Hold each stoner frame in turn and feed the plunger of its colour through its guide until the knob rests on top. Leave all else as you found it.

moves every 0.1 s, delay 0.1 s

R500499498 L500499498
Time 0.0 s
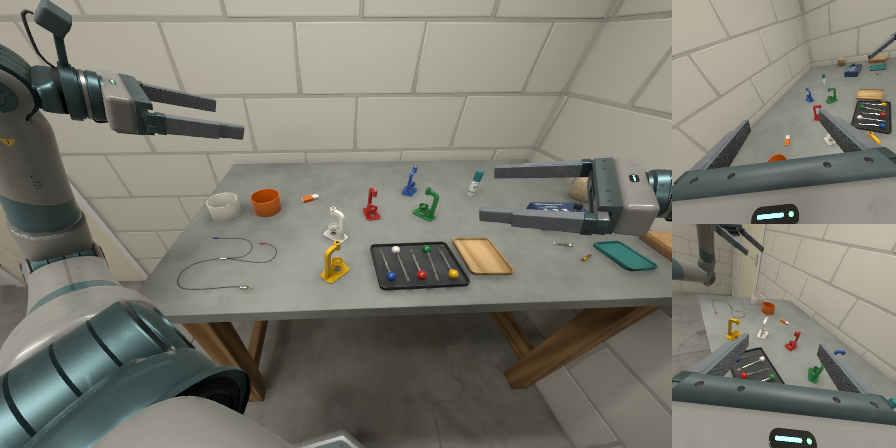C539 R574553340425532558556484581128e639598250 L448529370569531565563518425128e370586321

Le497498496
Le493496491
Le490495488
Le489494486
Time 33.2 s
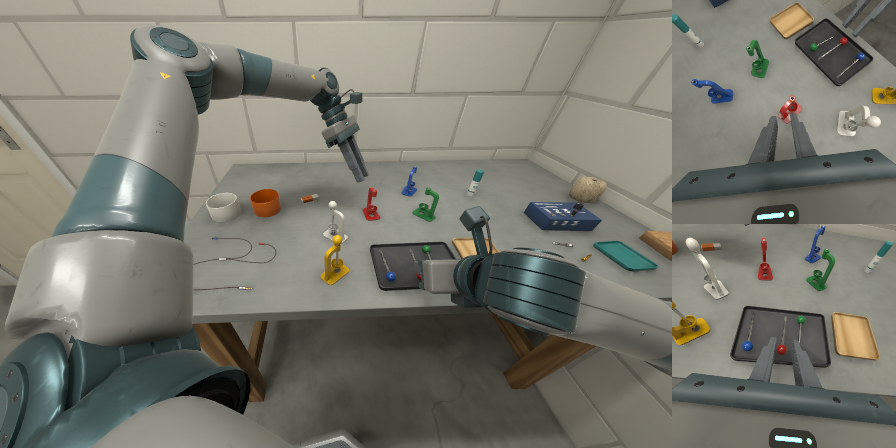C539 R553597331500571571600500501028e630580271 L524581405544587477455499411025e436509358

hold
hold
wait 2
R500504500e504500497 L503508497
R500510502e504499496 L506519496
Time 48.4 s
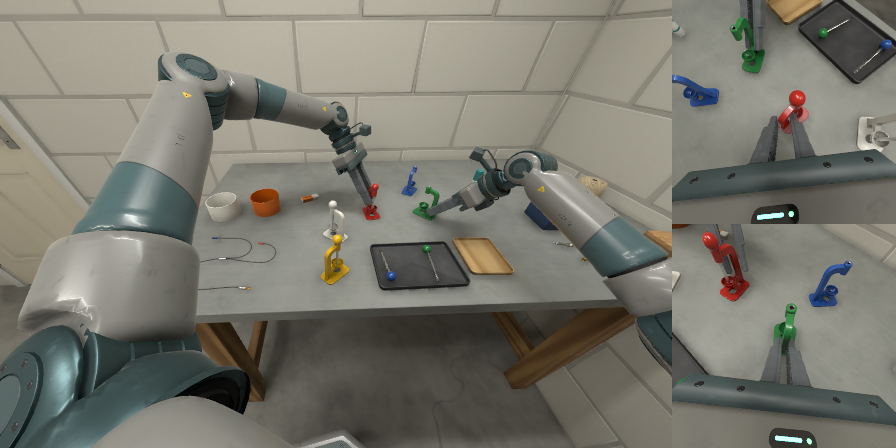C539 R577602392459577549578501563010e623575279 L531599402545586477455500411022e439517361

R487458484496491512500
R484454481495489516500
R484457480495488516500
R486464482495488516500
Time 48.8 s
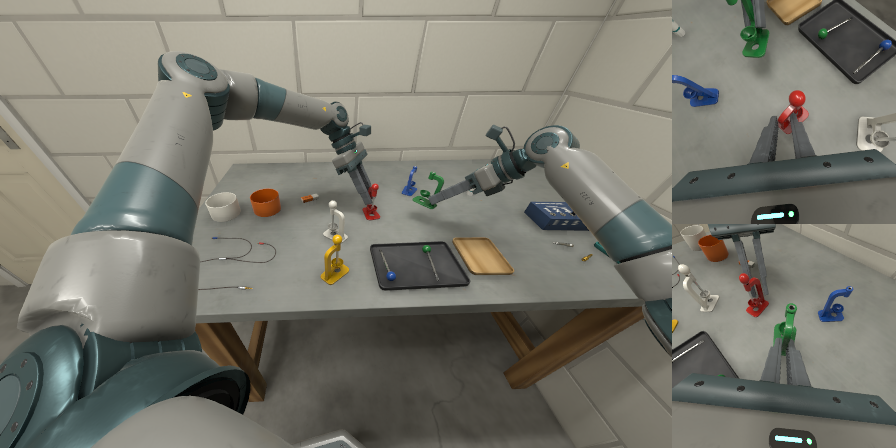C539 R572588387443572540569515571010e623569280 L531599402545586477455500411022e439517361

R488471485495490514500
R492482490497493510500
hold
hold
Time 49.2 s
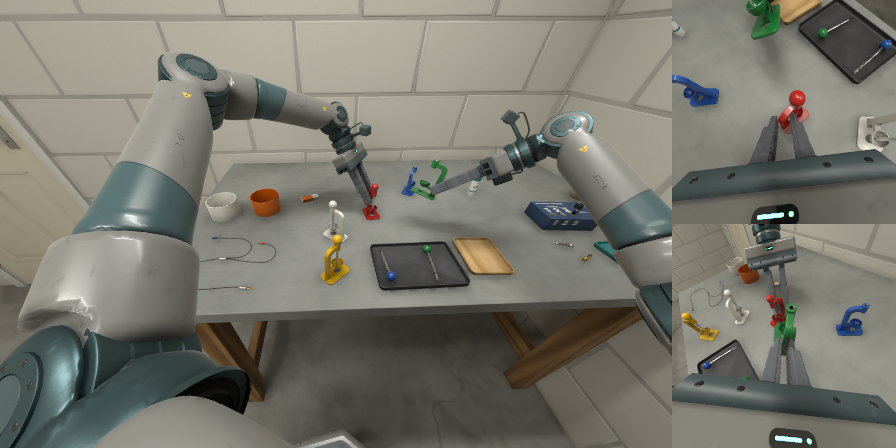C539 R569579383429564530558528577010e620566283 L531599402545586477455500411022e439517361

hold
hold
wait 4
L495488502501500500500
L488477504502499500500
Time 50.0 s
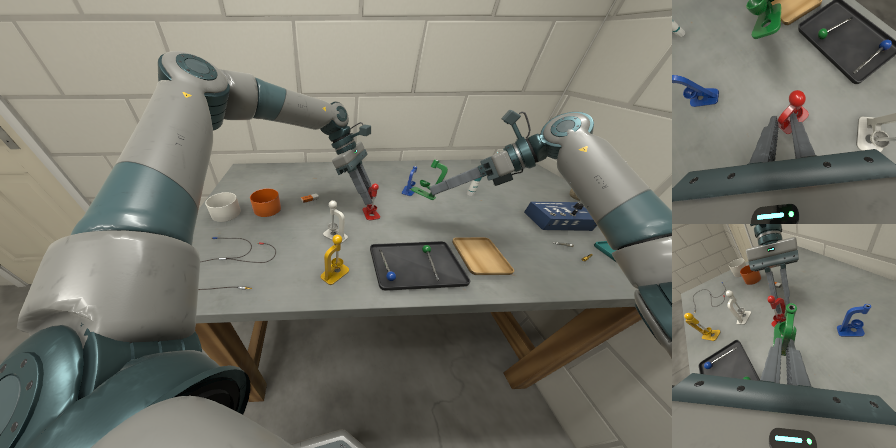C539 R568579383428563530557529577010e619566283 L531599401545586477455500411022e439517361

L476465504506497500500
R500498498 L466460500511494500500
L457463494516492499500
L451470487519491499509
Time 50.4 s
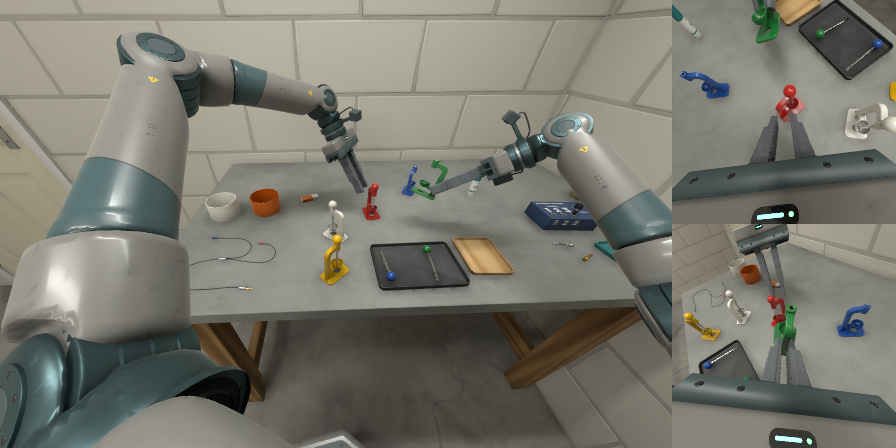C539 R568579383428563529557529577010e619566283 L522588403546588487460508409022e431510357

L450478480519492498500
L452482476519492498500e432490458
L457485474517494496500e435501460
L461486473516496495500
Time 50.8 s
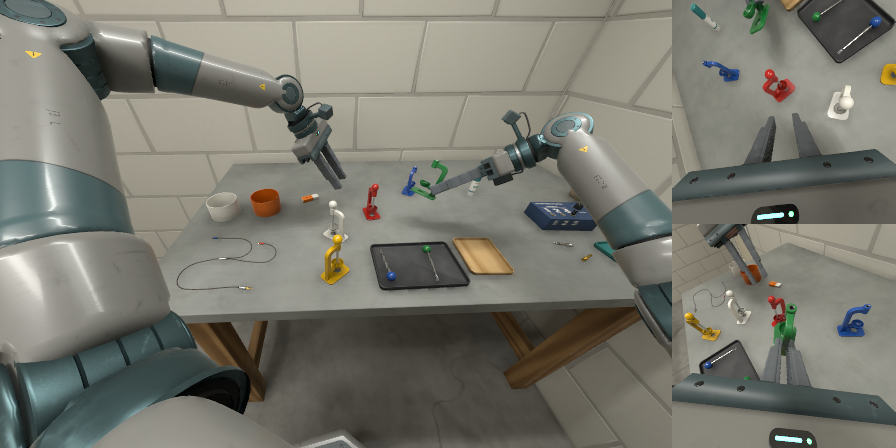C539 R569579383428563530557529577010e620566283 L504580397549586513470531410031e406502342

L466487473515498494500
L472487473514500494500
L477488474513502493500
L482489475512503493500
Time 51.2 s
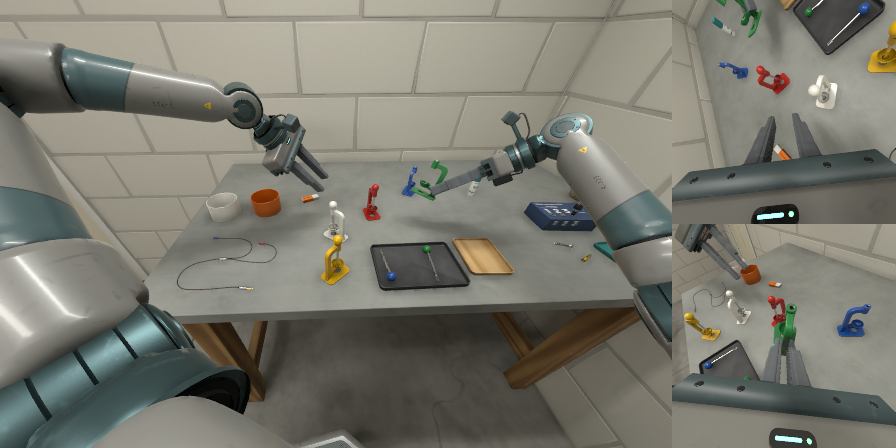C539 R569579383428563529557529577010e620566284 L493576388555578530475550417031e385506327

L487490476511504493500e465531475
L490490476510505493500e472517472
L492489475510507492500e477507468
L493488473510509490500e479503465
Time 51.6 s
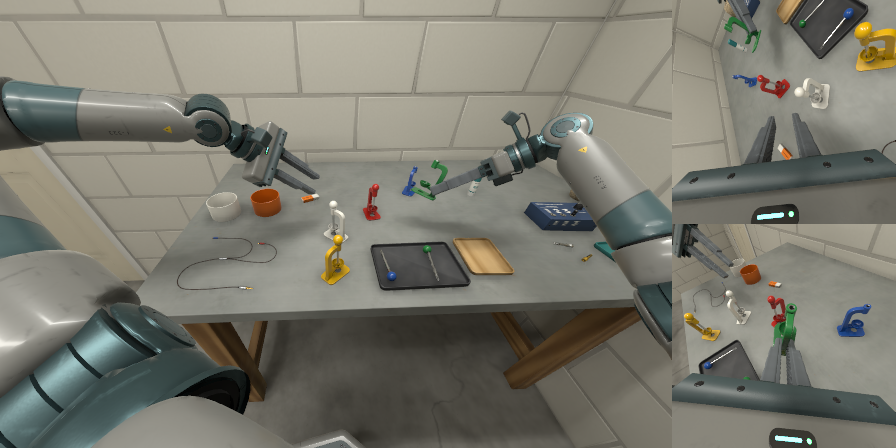C539 R569579383428563529557529577010e620566283 L488572379564567537477563426031e371517317

L495487472511510489500
L497487472511512488500
L500488474511512488500
L503489478511513489500
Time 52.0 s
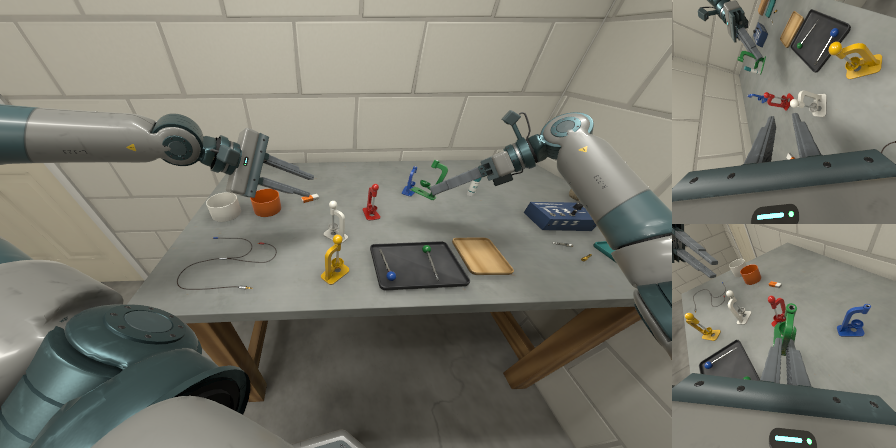C539 R569579383428563530557529577010e620566284 L486568370577552536478576439031e362520304

L506490481510513490500
L509491485510513491500
L513492491509515493500
L518494497509516494500
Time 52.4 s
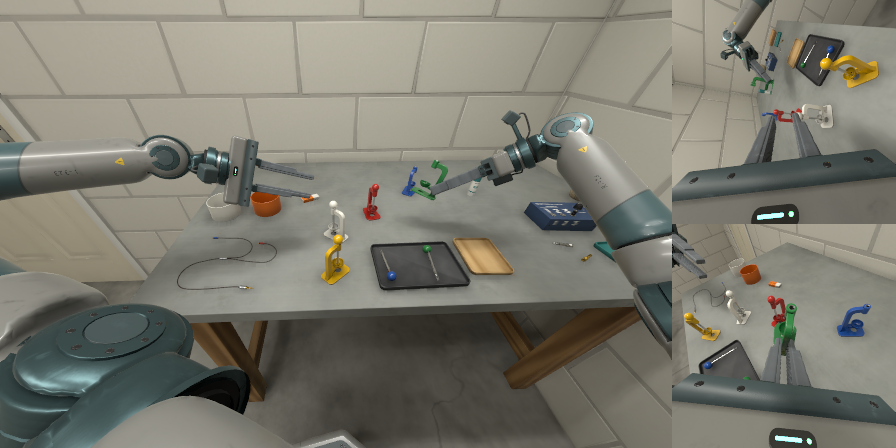C539 R569579383428563530557529577010e620566284 L488565364588537529480585452031e357534300

L528496508509518498500
L538498519509518503500
L547500522508516510500
L552500518507513515500
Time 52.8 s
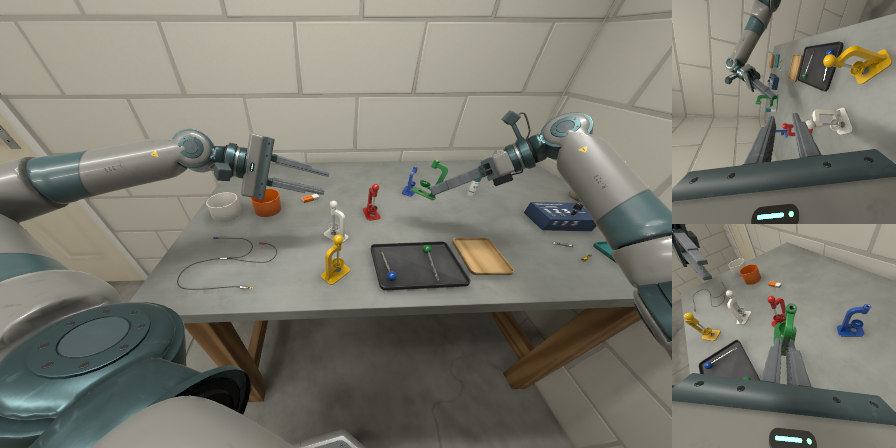C539 R569579383428563530557529577010e620566284 L499564368593534513471590467031e361547313

L554497505506508518500
L554494492506504519500e567515570
L552492480507501520500
L551491472509499520500
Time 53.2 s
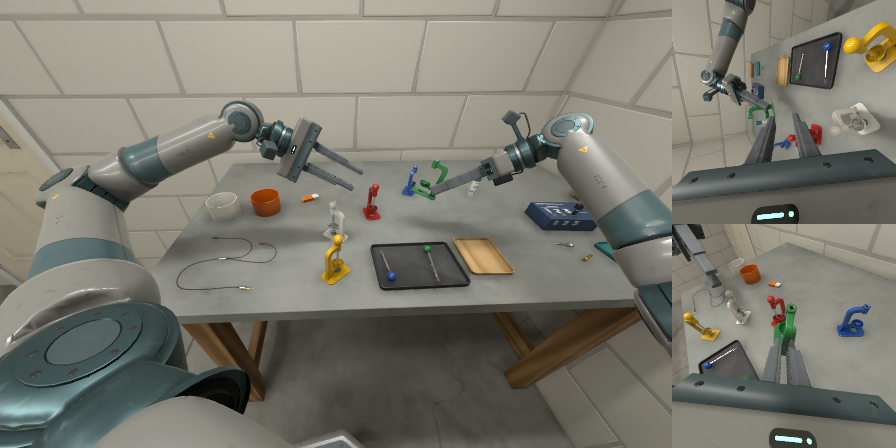C539 R569579383428563529557529577010e620566283 L518564369585553505449583477031e381558340

L548493468510498520500
L546496467510498520500
L543501469510498521500e588468537
L540504472510498521500e588464528
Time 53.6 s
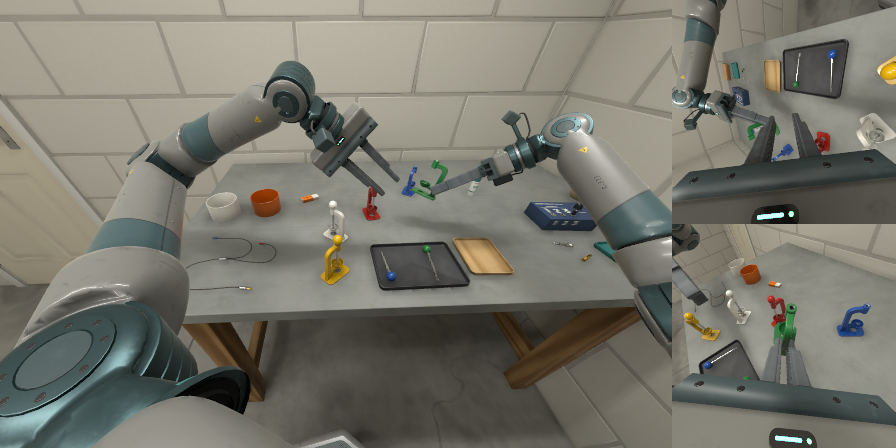C539 R569579383428563530557529577010e620566283 L535562359569571514430570485031e409552359

L536509477511498520500
L532513482511498520500
L528518487512499520500
L526521491512499520500
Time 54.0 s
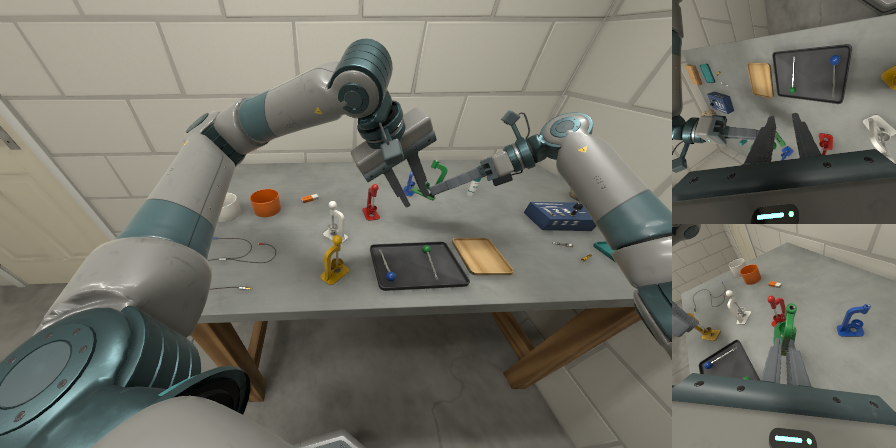C539 R568579383428563530557529577010e619566283 L547566352549584525415552491031e439540368

L524525494512499519500
L522528497513499519500e563483493
L520532500513500519500e555476489
L518534502513500519500e552475486
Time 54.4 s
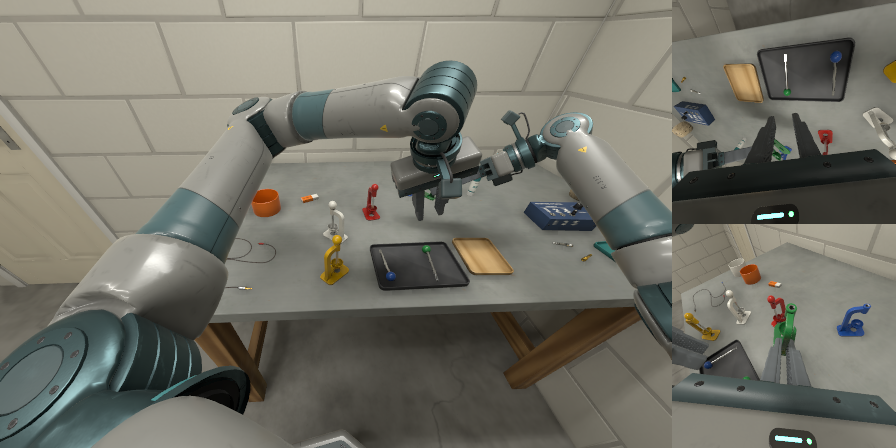C539 R568579383428563530557529577010e619566283 L555574350530588536406534496031e463533367

L515537504513500518500e550478484
L513540504512500518500e550486484
L509538504511501515500e544489484
L505534502509501512500e536492486
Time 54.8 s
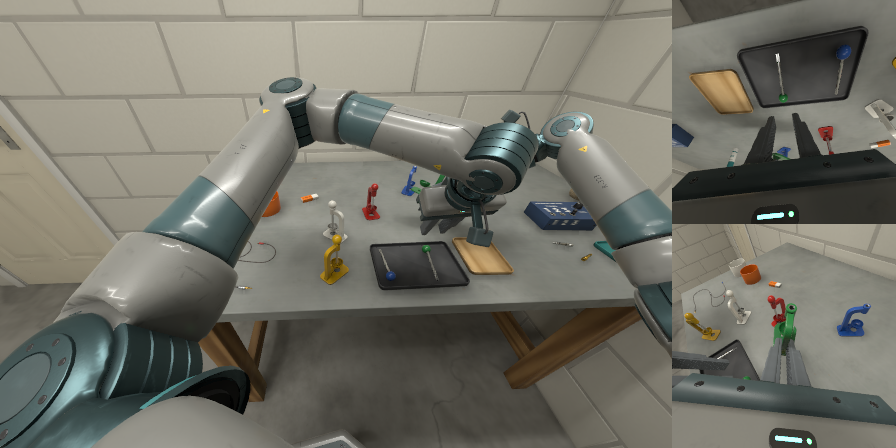C539 R568579383428563530557529577010e619566283 L561589352507585552400508499031e482525362

L501522501506501507500e521494491
hold
hold
hold
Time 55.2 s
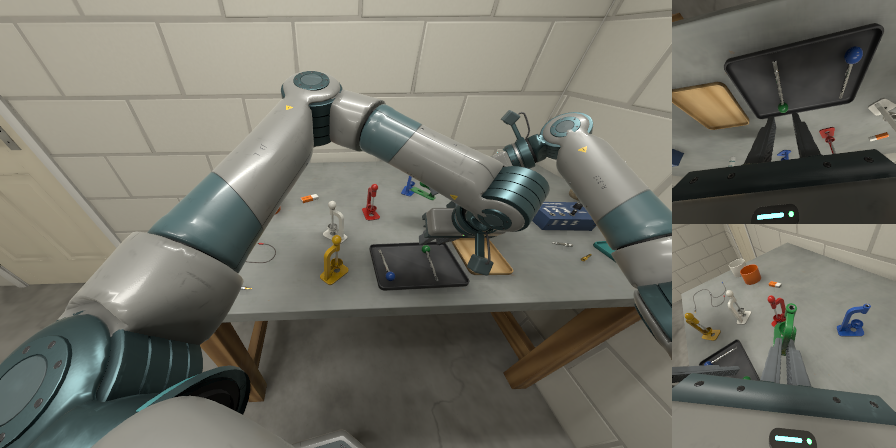C539 R568579383428563530557529577010e619566283 L562597353500582557400500501031e492522358

hold
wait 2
L500507501
L500514503
L500519504
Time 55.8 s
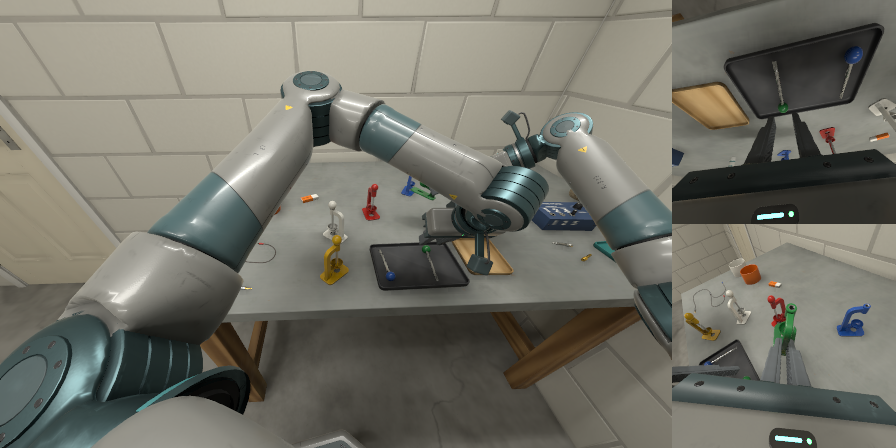C539 R568579383428563530557529577010e619566283 L562597353501582557400500501031e491522358

L500519504
L500514503
L499510502
hold
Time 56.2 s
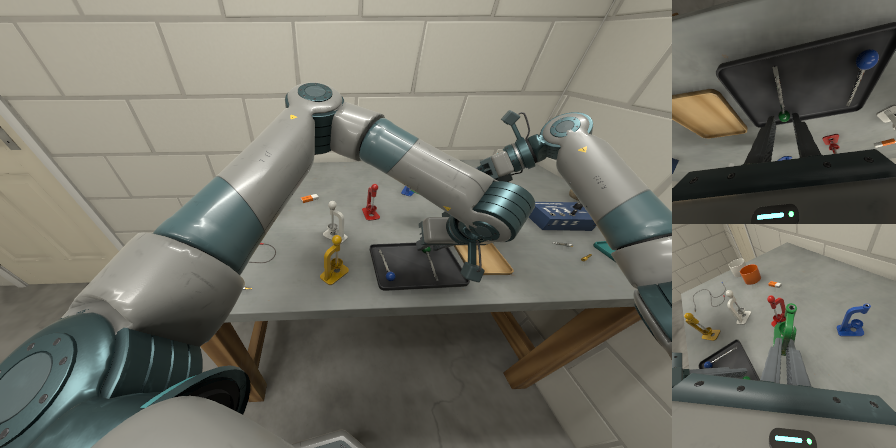C539 R568579383428563530557529577010e619566283 L562604355500582557400500501031e492527359

hold
hold
L500499499500500500469
hold
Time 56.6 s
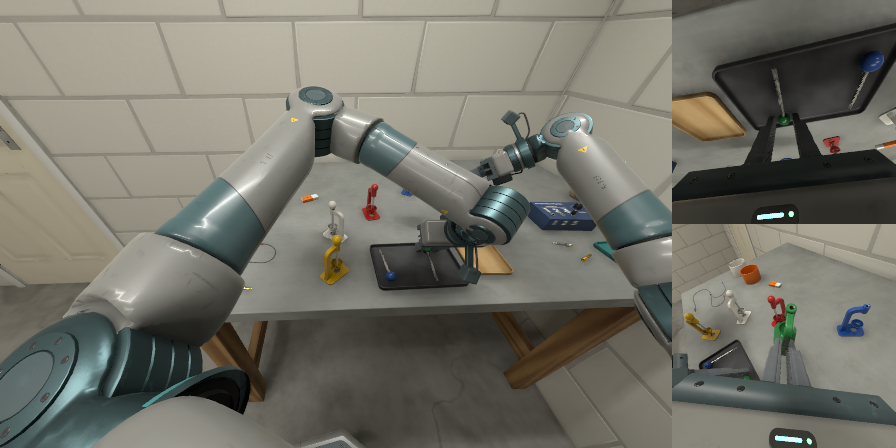C539 R568579383428563530557529577010e619566283 L562606355500582557400500501031e492528359

hold
hold
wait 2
L500488499501502499500
L499477500502504498500
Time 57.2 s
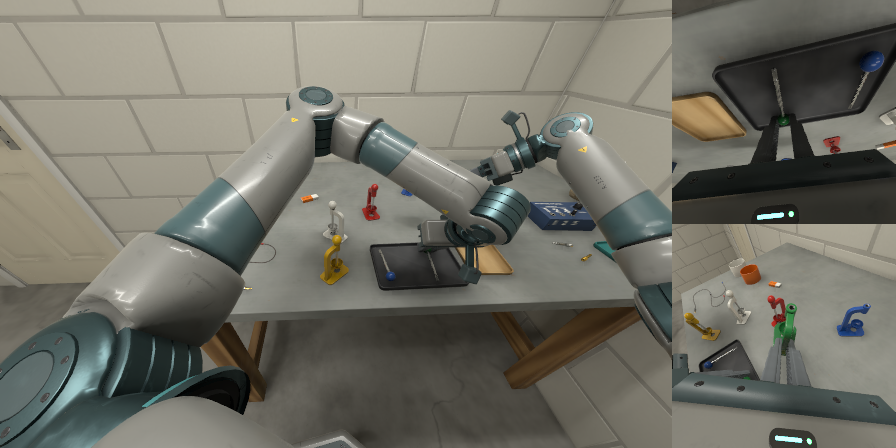C539 R568579383428563530557529577010e619566283 L562606355500582557400500501020e492528359

L499463503505508496500
L497457506508512493500
L496452511511515492500
L494452516511516491500
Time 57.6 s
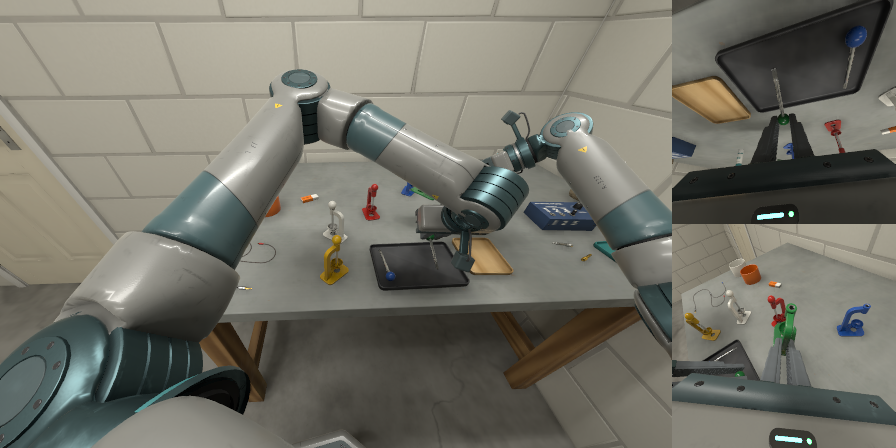C539 R568579383428563530557529577010e619566283 L562593357512578562401506512020e486522359

L494452520511516491500
L494453522511517491500e445487504
L496453522512517491500
L498453522512517491500
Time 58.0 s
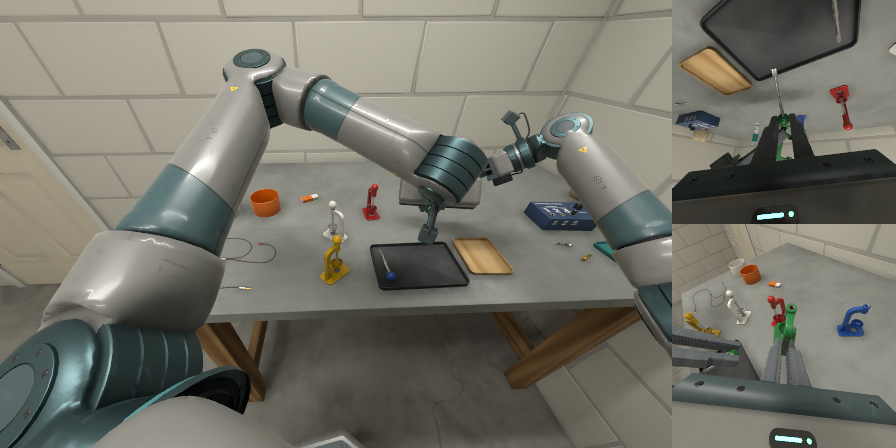C539 R568579383428563530557529577010e619566283 L560576364533566567407513533020e469515361

L501453522512517491500
L504452522511517491500
L508452521511517491500
L512452520511517490500e461508499
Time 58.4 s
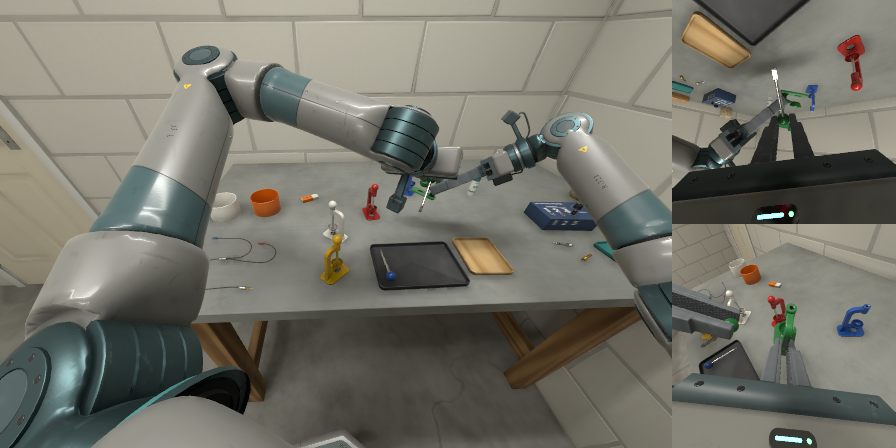C539 R568579383428563530557529577010e619566283 L561560372553553566417516554020e450514362

L516453519512517490500
R500498498 L519454517512517490500
R496494494500500501500 L522456516512517491500
R492488489500498503500 L524456516512517491500
